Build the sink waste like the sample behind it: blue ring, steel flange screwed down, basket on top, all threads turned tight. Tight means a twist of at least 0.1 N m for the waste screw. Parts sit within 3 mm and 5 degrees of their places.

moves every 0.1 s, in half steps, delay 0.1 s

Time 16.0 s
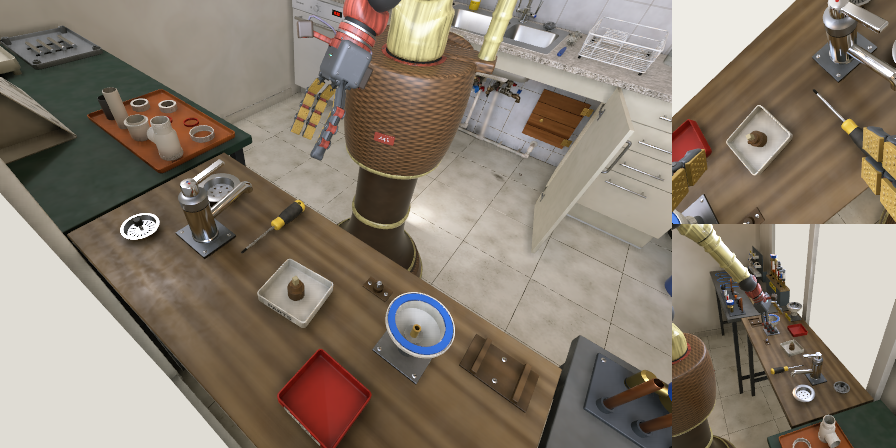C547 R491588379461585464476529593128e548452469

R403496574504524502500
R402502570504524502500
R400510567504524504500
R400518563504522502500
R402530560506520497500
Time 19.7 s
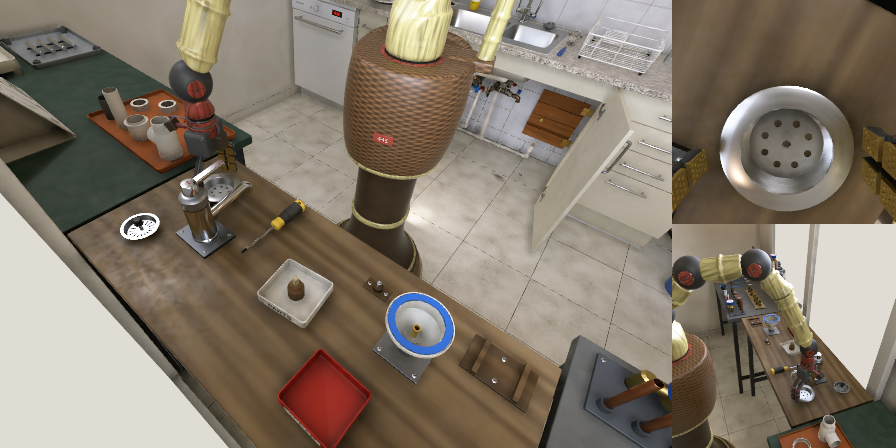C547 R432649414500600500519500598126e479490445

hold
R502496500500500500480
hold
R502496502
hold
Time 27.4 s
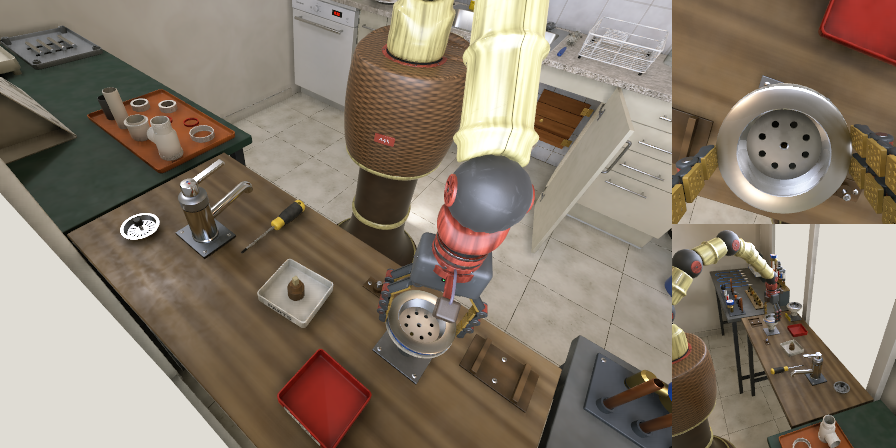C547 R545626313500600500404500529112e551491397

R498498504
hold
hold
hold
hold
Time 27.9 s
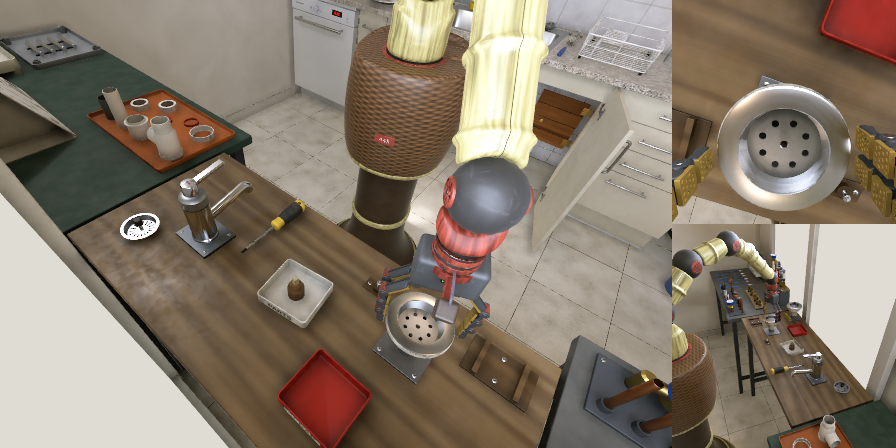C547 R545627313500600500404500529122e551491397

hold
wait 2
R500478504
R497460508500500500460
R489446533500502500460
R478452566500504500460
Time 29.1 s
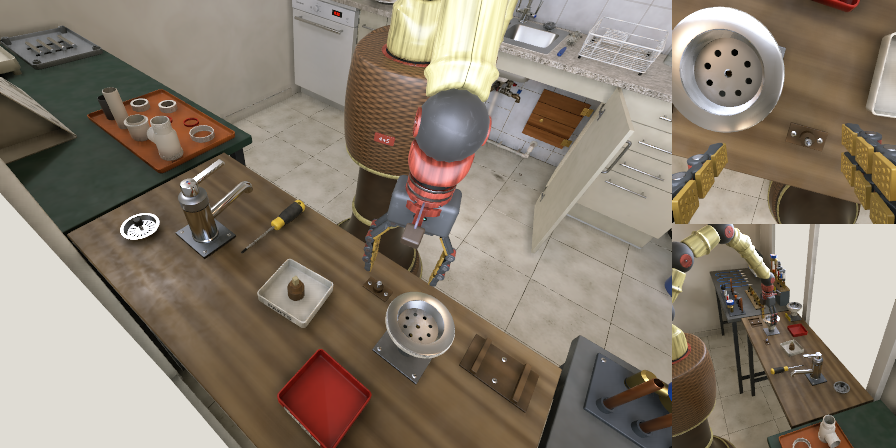C547 R537621336500600499406501535095e547475409

R484560549502504500460
R489556531502502502460
R494548520500502502467
R497532508
R497520506
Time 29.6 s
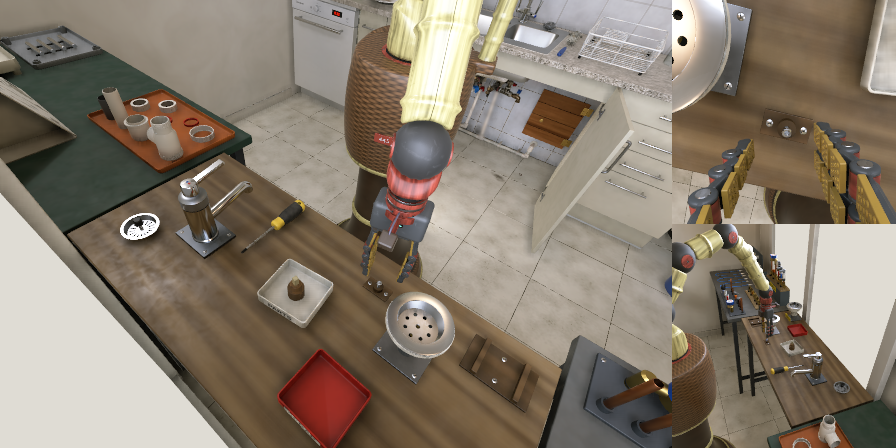C547 R534636345500600500407500538050e544480407

R498508504
hold
hold
R500508502500500500480
R498522500
R498530502
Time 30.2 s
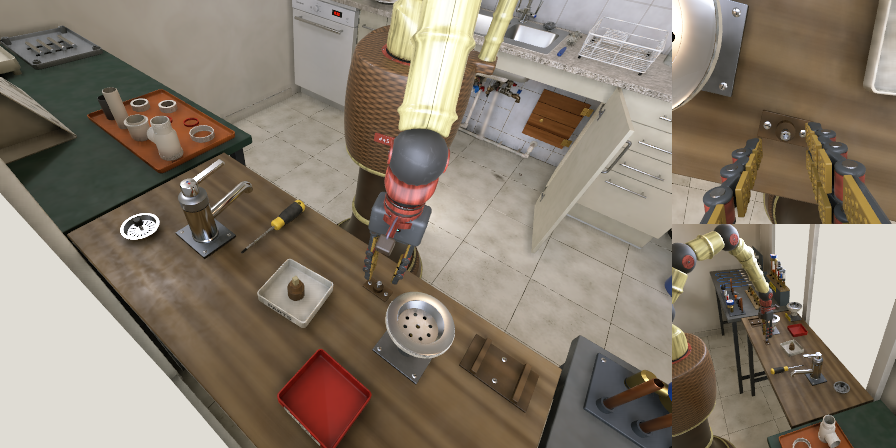C547 R534638345500600500408500538039e544483406

R496526500
R498518502
R500510504
R500502502
hold
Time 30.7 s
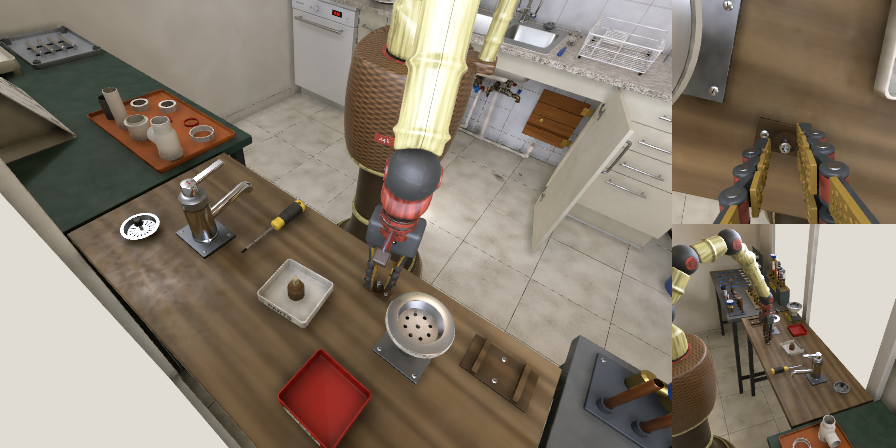C547 R533645345500600500408500538020e543488403

hold
R498496502500500500480
hold
hold
R500496504
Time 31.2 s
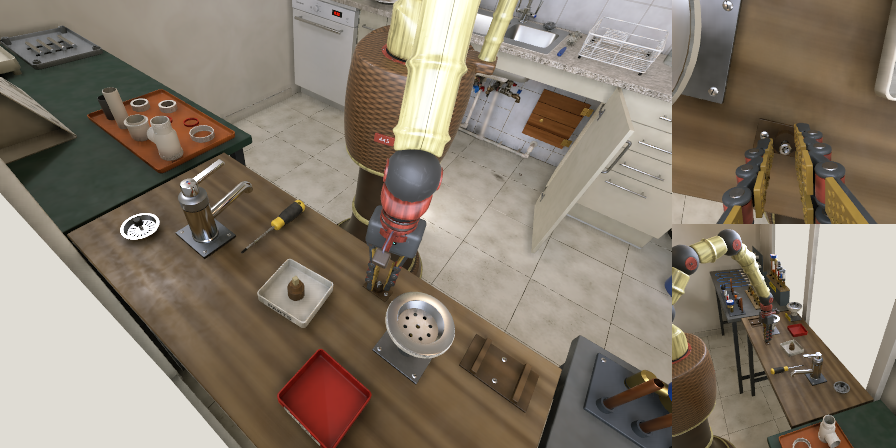C547 R533645345500600500408500538019e543488403

hold
hold
hold
hold
hold
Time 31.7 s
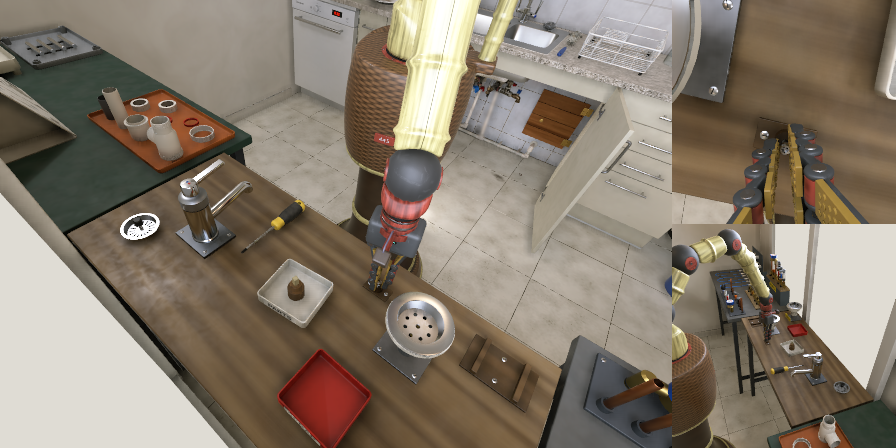C547 R533645345500600500408500538008e543488403

hold
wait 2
R500478502
R500454502
R503422494
R505406488500498498500
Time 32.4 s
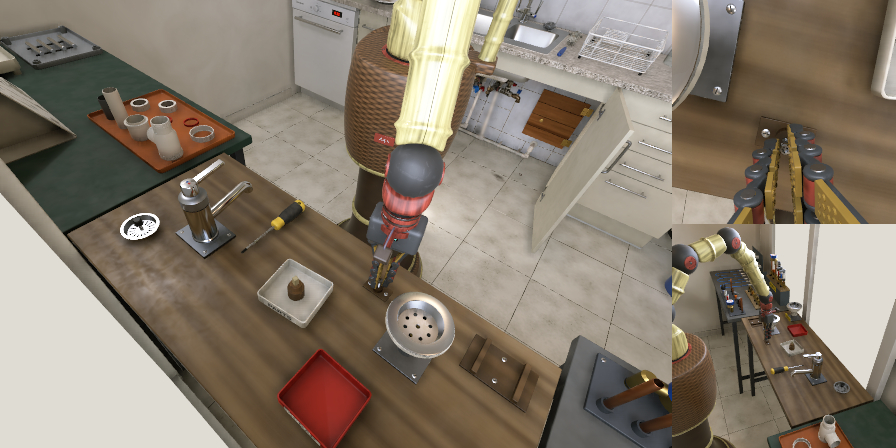C547 R533641344499600500408500538007e544485405

R511400467500496498500
R518408449502494500500
R526424428502494500500
R529440418500494500500
R529464418500494498500
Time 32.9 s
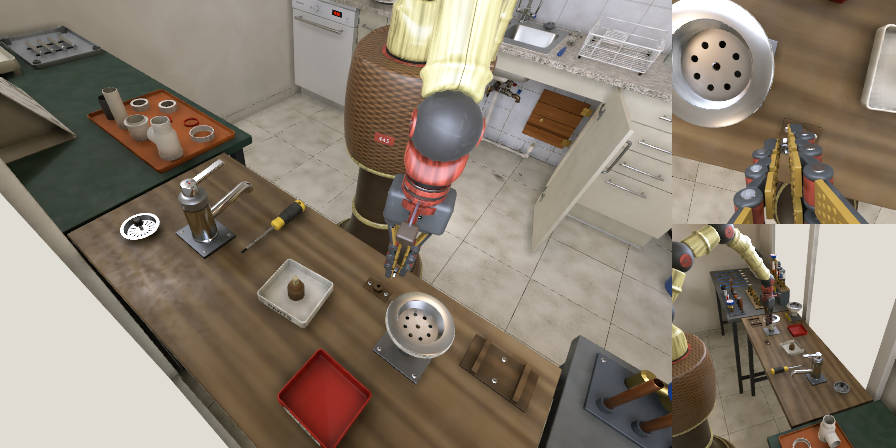C547 R537619334500600500406500535007e547475408

R527480426500494500500
R521498440498494500500
R516506453
R511510471
R506508482498498500500
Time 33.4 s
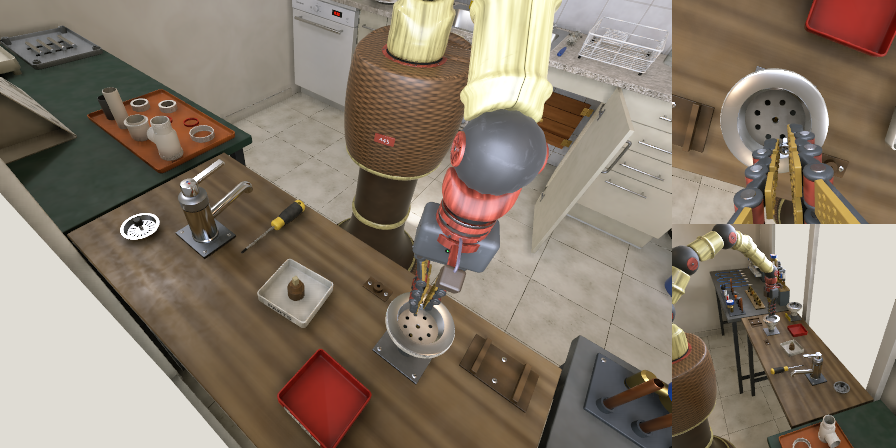C547 R544616316500600501405499530007e551483401

hold
R500500502
hold
hold
R500504502
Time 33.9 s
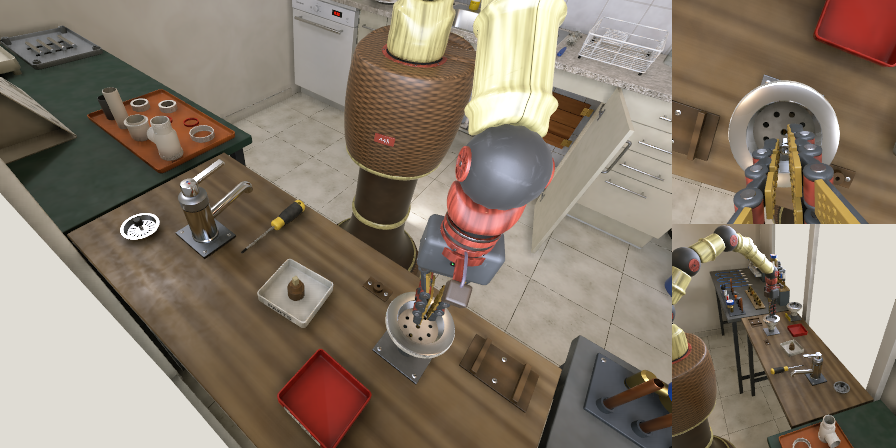C547 R545618313500600500404500529007e551486399

R500510500
R500516502
R500516502
R500518504
R500518504
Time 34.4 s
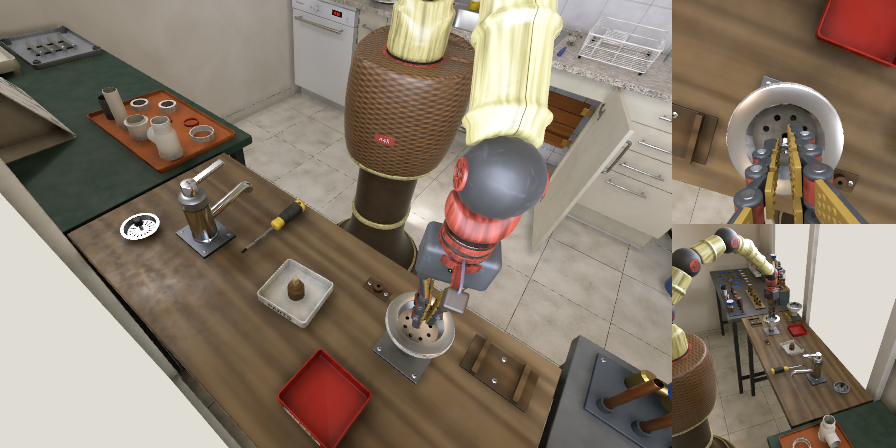C547 R545621313500600500404500529007e551488398

R500516504
R498516504
R498514502
R498514504
R500508504
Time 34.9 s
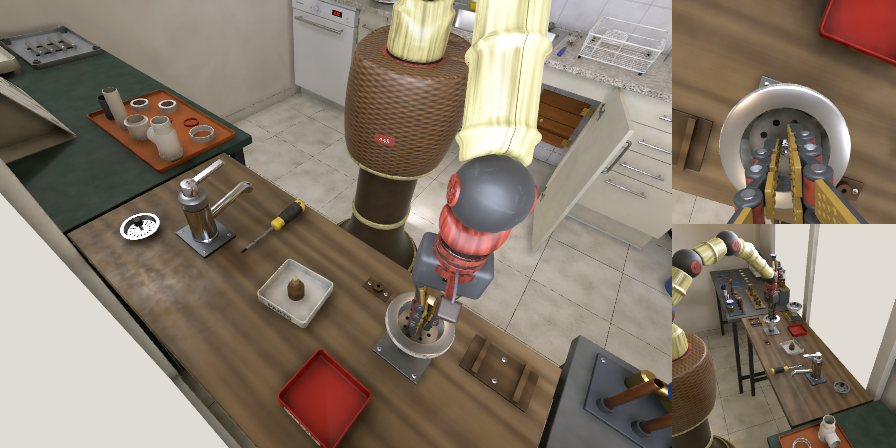C547 R545626313500600500404500529007e551492397

R500504504
hold
hold
R500498502500546500500
R498498502500594498500
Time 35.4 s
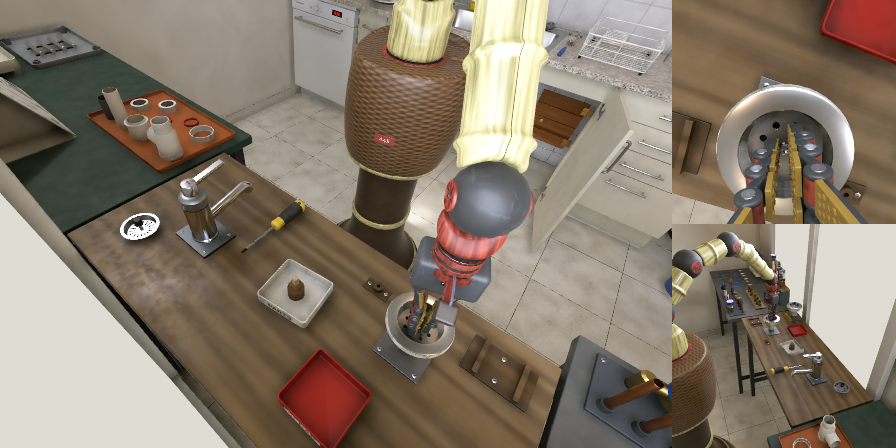C547 R545628313500600500404500529007e551493396

R498498502500618498500
R498498502500618498500
R498498502500618500500
R498498502500618500500
R498498504500618500500
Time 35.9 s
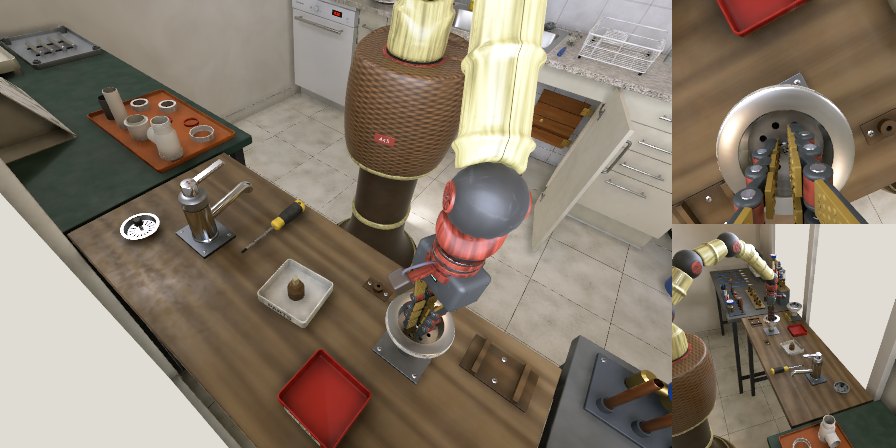C547 R545628313500600500467500594007e551493396

R498498504500618498500
R498498504500618498500
R498498504500618500500
R498498504500618500500
R498498504500618500500
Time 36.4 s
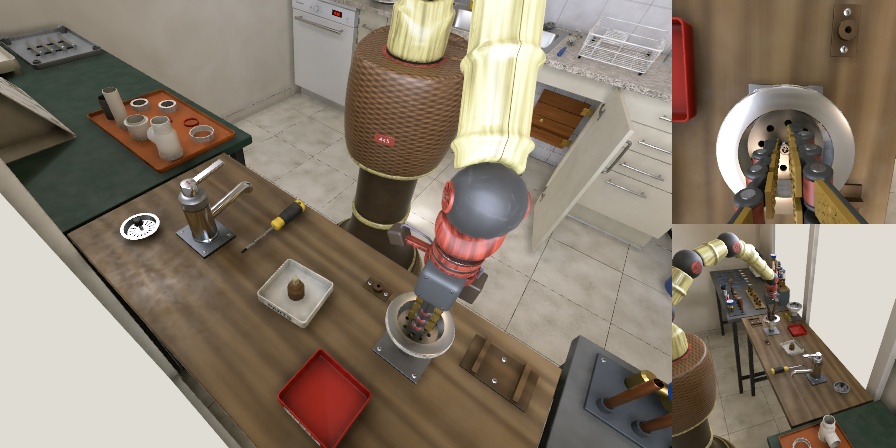C547 R544628313500600500565500576007e551493396

R498498504498618498500
R498498504498618498500
R498498504500620498500
R500498504500620500500
R500498504500618500500
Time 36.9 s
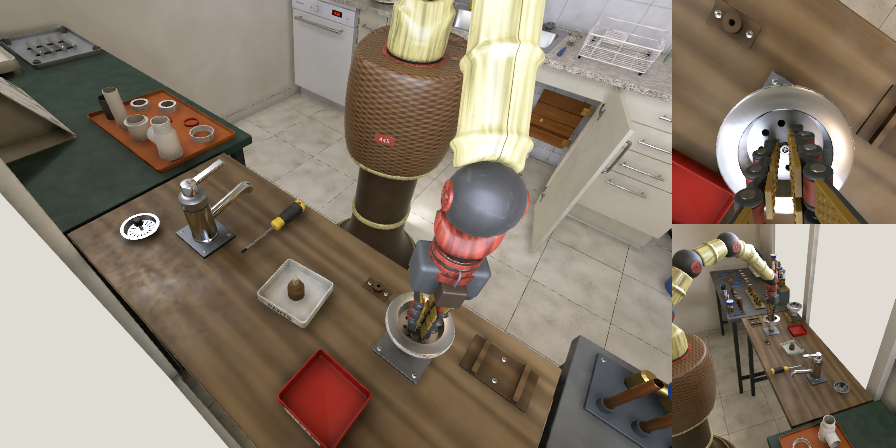C547 R544628313500600500598500482007e551493396

R500498504500618498500
R500498504500618498500
R500498504500618500500
R500498504500618500500
R500498504498618500500
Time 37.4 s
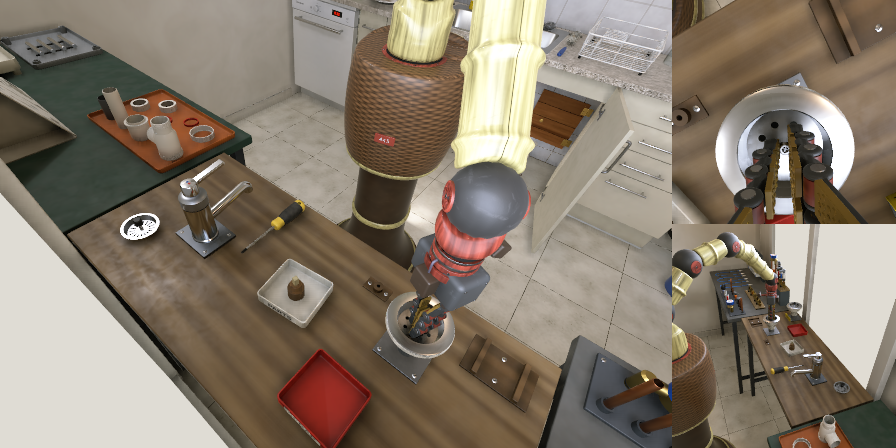C547 R544628313500600500534500406007e551493396

R500498504498618498500
R500498502500618498500
R500498502500620498500
R500498502500618500510
R500498502500618500509
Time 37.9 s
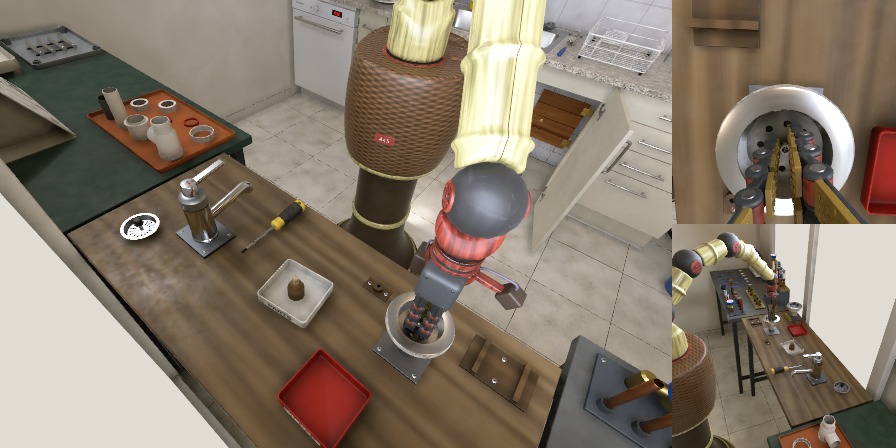C547 R545628313500600500436500423007e551493396

R500496502500610500500
R500496502500572500500
R500496504500530500500
R500496504
hold
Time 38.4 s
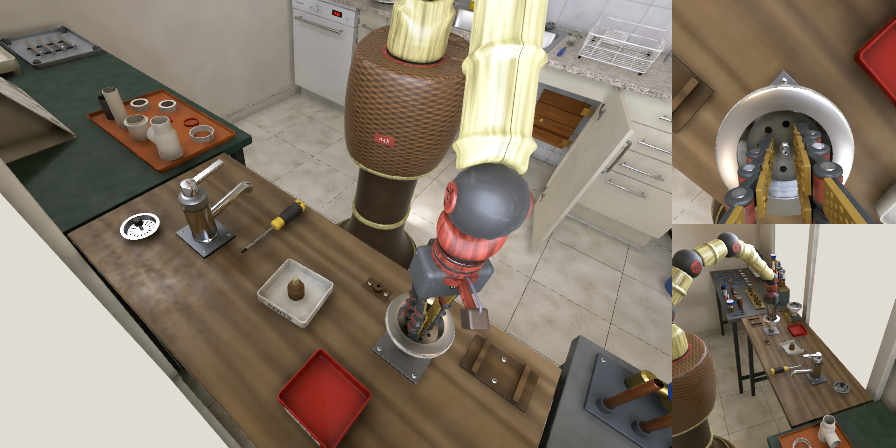C547 R545628313500600500401500487016e551493396

hold
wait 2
R498494502498454500500
R498494504498406500500
R498494504500384500500
R498496504500382500500
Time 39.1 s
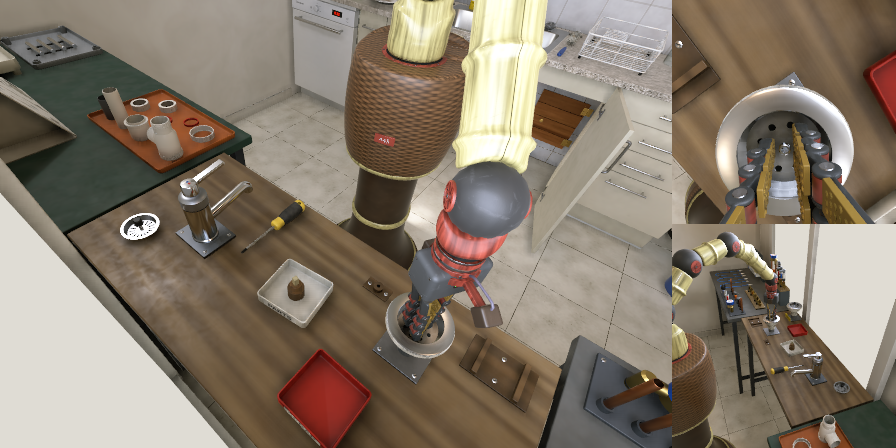C547 R545628313500600500410500457016e551493397

R498496502500382500500
R498496504500382502500
R498496504500382502500
R500496504500382500500
R498496502500382500500
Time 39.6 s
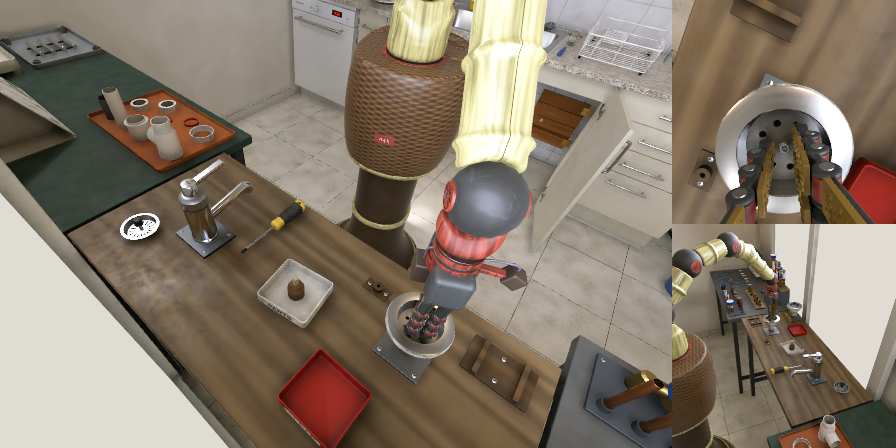C547 R544628313500600500491500400016e551493397

R498496502500382500500
R498496502500380500500
R500496504500382500500
R500496504498382500500
R500496502498382500500
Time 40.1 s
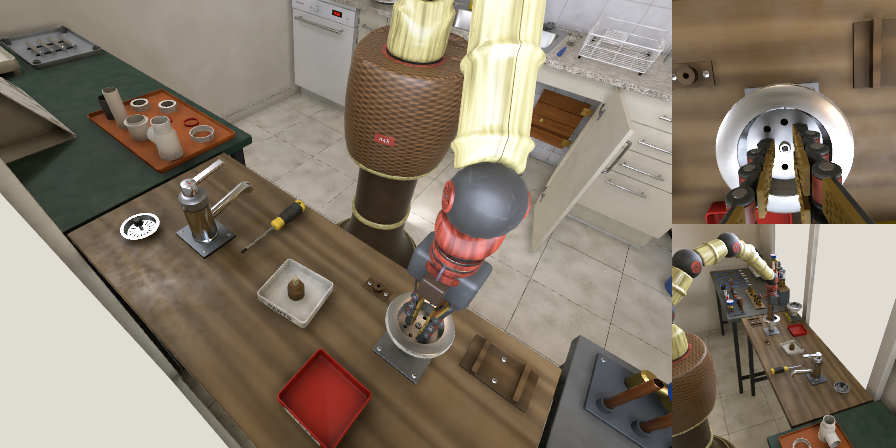C547 R544628313500600500582500442016e551493397

R498496502500382502500
R498496502500382502500
R500496502500382502500
R500496502500382500500
R500496502500380500500
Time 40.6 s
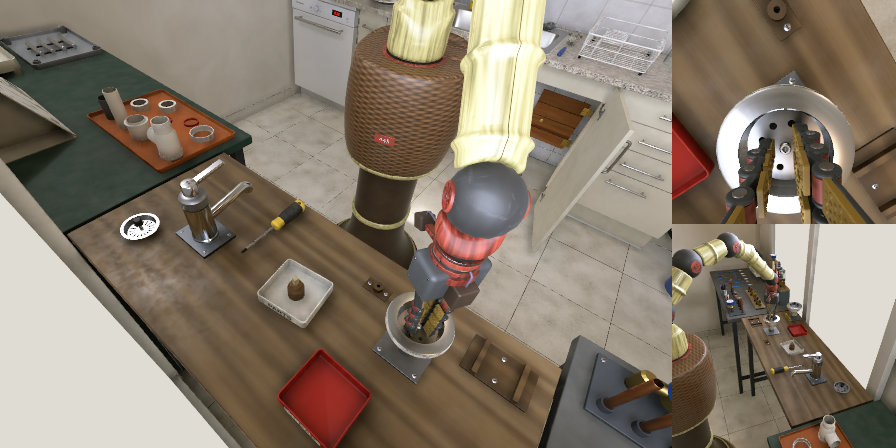C547 R544628313500600500591500541016e551493397

R500496504500382500500
R500496504500382502500
R500496504498382502500
R500496504498382500500
R500496504500382500500
